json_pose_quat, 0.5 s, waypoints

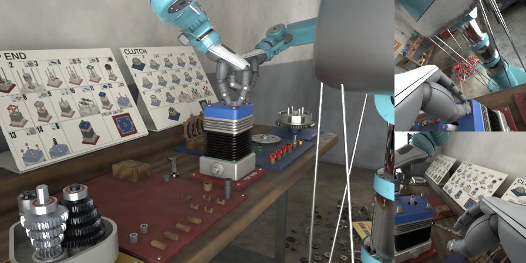R 515 -29 210, -32 39 -86, 52 84 19, 21, tips 15 29 125, 21 65 125, 4 65 125. L 367 130 204, 0 0 -100, 69 72 0, 0, tips 15 -37 124, 16 -59 126, 6 -44 63. Base. Camera -312 704 340, 80 -55 -23, -57 -82 -1
{"right": {"position": [0.515, -0.029, 0.210], "rotation": [0.213, -0.240, -0.934, -0.154], "gripper": 0.021, "thumb": [0.015, 0.029, 0.125], "index": [0.021, 0.065, 0.125], "middle": [0.004, 0.065, 0.125]}, "left": {"position": [0.367, 0.130, 0.204], "rotation": [0.000, -0.372, -0.928, 0.002], "gripper": 0.000, "thumb": [0.015, -0.037, 0.124], "index": [0.016, -0.059, 0.126], "middle": [0.006, -0.044, 0.063]}, "base": [0.000, 0.000, 0.000]}

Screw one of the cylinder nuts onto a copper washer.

{"right": {"thumb": [0.016, 0.029, 0.124]}, "left": {"position": [0.367, 0.129, 0.204], "rotation": [-0.001, -0.765, -0.643, 0.002], "thumb": [0.017, -0.052, 0.118], "index": [0.019, -0.042, 0.120]}}
